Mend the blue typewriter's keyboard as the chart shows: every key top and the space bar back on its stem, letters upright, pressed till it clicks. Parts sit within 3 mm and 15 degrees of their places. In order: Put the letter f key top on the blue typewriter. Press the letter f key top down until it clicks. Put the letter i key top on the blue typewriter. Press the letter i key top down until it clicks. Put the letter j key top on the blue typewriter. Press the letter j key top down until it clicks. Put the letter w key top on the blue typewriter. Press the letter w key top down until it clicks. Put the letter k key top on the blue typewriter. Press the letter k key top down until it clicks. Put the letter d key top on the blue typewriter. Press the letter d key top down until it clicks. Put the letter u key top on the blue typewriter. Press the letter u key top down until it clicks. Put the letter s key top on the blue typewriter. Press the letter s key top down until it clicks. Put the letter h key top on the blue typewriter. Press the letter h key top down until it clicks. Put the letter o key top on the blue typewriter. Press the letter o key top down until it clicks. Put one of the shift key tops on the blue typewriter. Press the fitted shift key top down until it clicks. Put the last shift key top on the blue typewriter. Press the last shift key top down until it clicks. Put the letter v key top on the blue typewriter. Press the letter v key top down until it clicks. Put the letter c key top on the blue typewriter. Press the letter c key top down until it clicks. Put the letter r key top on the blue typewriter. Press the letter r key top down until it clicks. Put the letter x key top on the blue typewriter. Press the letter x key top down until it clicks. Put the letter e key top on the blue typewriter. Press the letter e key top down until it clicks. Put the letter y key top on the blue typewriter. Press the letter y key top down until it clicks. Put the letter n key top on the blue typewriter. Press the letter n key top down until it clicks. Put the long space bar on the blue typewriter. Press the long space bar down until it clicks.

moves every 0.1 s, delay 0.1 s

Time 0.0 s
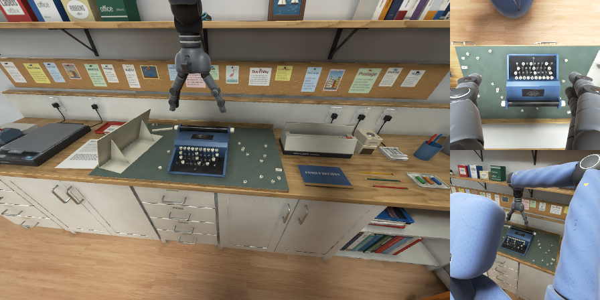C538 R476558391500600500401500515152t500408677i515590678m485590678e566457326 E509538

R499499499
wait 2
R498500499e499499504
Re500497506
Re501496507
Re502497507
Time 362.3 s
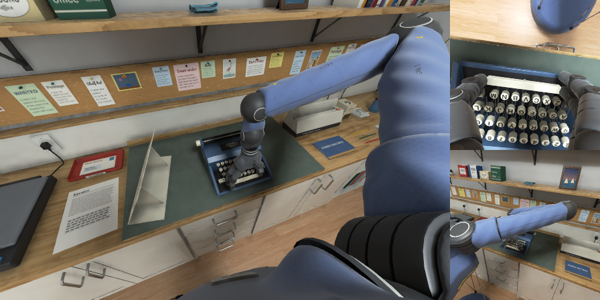C545 R523654358500600500409500458133t500419677i515571679m485577677e620528377 E480545

hold
hold
R498500499
R498501499500499500500
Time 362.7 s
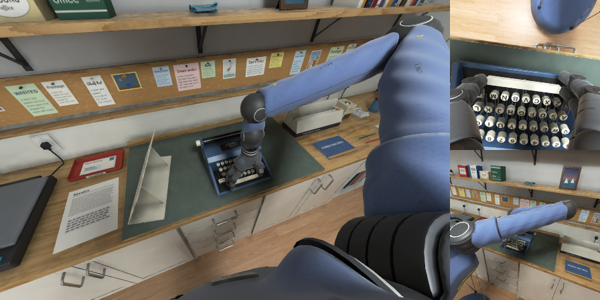C545 R523654358500600500409500458133t500419677i515571679m485577677e620527378 E480545

R498502499
R499501499
R499500499
hold
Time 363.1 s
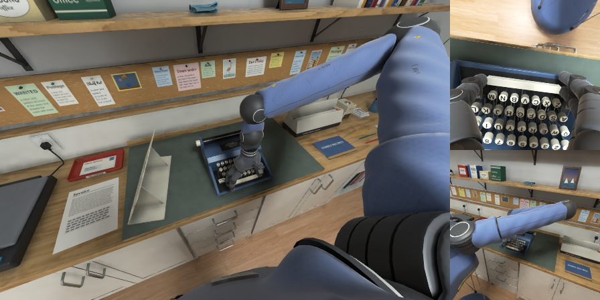C545 R523655358500600500410500457133t500419677i515571679m485577677e619528378 E480545

hold
Rt500502501m500497501
Rt500501500m500501500
Rt500499500i500502500m500502500
Rt500497500i500503500m500503500
Rt500496500i500505500m500504500
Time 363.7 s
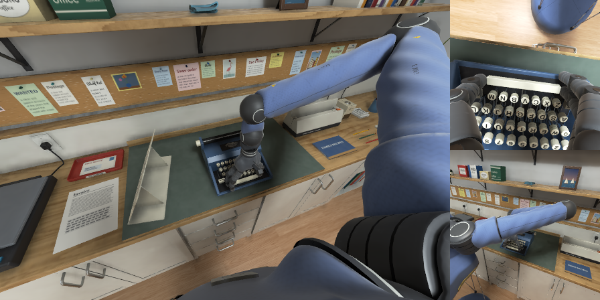C545 R523655358500600500410500457136t500418677i515573679m485579677e619528378 E480545

Rt500493500i500510500m500508500
Rt500493501i500514500m500510501
Rt500494500i500513499
Ri500508499
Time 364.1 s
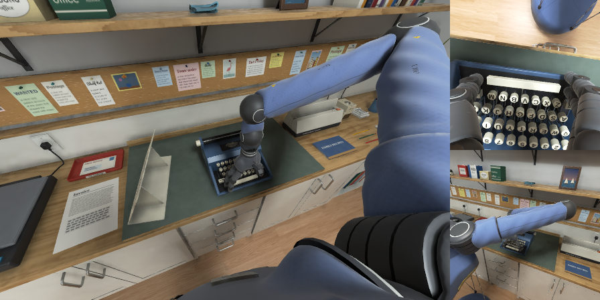C545 R523655358500600500410500457152t500409677i515587679m485590678e619528378 E480545

hold
R500494499
R500484499501500499500
R504480500
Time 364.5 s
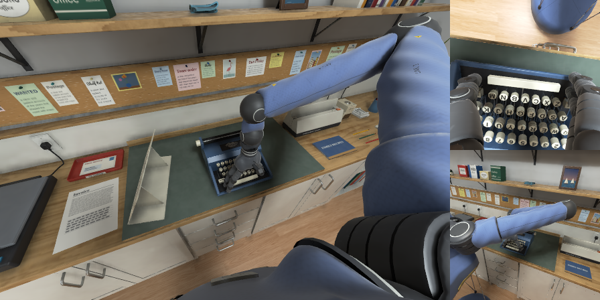C545 R523654358500600500410500457152t500408677i515590678m485591678e619527378 E480545

R511485503501500498500
R523492507
R534496511500500498500e540504476
R538498513
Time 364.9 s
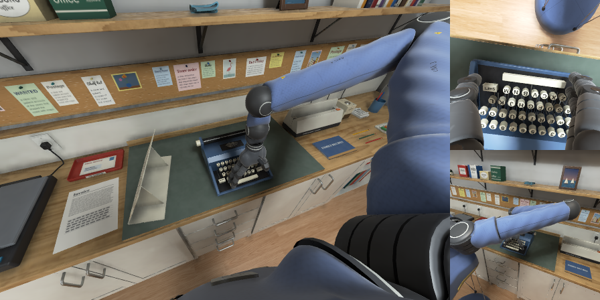C545 R532649362502600501410502457152t500408677i515590678m485591678e630525371 E480545

R534499511501500498500
R525501508
R515504505501500498500
R506508502501500498500
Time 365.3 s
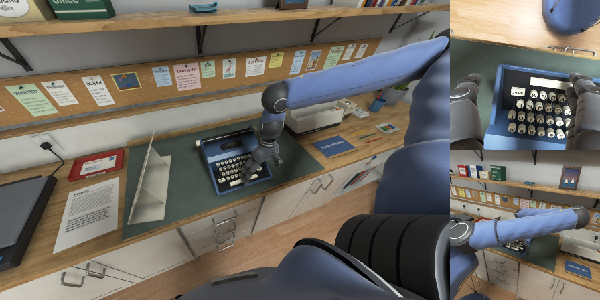C545 R543650366504600502410504457152t500408677i515590678m485591678e640529364 E480545

R502511500
R500511499
R500509498e500504501
R500510498
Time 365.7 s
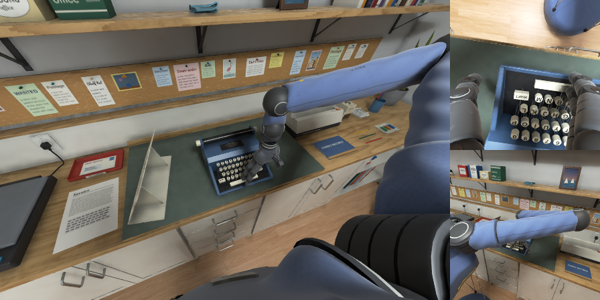C545 R544653367502600502410503457152t500408677i515590678m485592678e642531363 E480545

R500510498
R499504498m500496501
R498493498
R498482498501500496500m500495502
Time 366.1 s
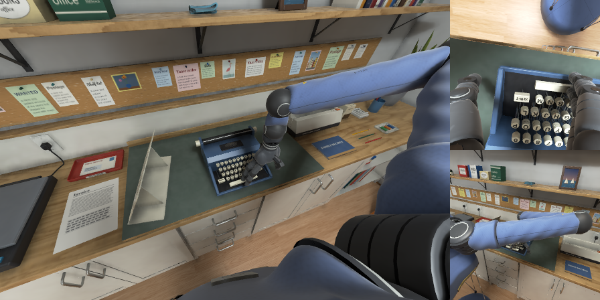C545 R544654367501600501410501457152t500408677i515590678m485593677e644532362 E480545

R497472497499500500500
R489472493499500502500m500500501e503488494
R475479487m500501500e482483511
R463487483e464482525
